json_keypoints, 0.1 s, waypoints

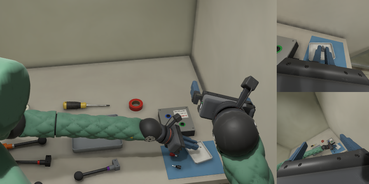R 601 -175 644, 72 62 -31, 58 -79 -22, 110. L 894 43 54, 65 -56 -52, -65 -76 0, 13. Camera -128 -553 1340, 57 49 -66, 66 -75 1
{"right": {"points": [514.7, -249.1, 681.5, 564.0, -124.0, 658.2, 639.0, -226.3, 629.9]}, "left": {"points": [816.7, 110.3, 115.8, 883.6, 30.8, 53.6, 904.9, 55.5, 53.5]}}

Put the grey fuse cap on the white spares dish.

{"right": {"points": [514.4, -248.8, 681.5, 563.7, -123.7, 658.2, 638.7, -226.1, 630.2]}, "left": {"points": [815.9, 107.2, 111.0, 884.6, 29.7, 48.9, 902.0, 49.9, 48.7]}}
